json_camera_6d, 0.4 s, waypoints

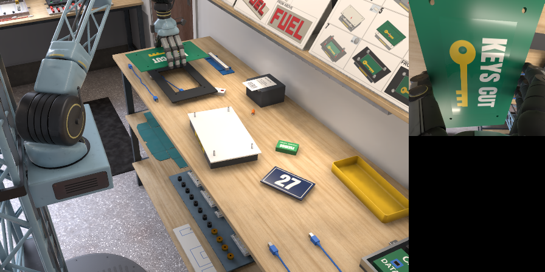R -164 -353 1875, 3 84 54, 49 46 -74, 152, tips 0 -104 168, 30 100 172, 0 101 171, -30 101 171. Camera 869, -2 -82 -57
{"arm": {"position": [-0.164, -0.353, 1.875], "rotation": [0.874, -0.285, 0.395, 0.486, 0.459, -0.744], "gripper": 0.152, "thumb": [0.000, -0.104, 0.168], "index": [0.030, 0.100, 0.172], "middle": [0.000, 0.101, 0.171], "ring": [-0.030, 0.101, 0.171]}}

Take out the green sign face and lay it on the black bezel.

{"arm": {"position": [-0.165, -0.330, 1.897], "rotation": [0.906, -0.253, 0.339, 0.421, 0.483, -0.768], "gripper": 0.152, "thumb": [0.000, -0.088, 0.175], "index": [0.030, 0.090, 0.176], "middle": [0.000, 0.092, 0.175], "ring": [-0.030, 0.090, 0.176]}}
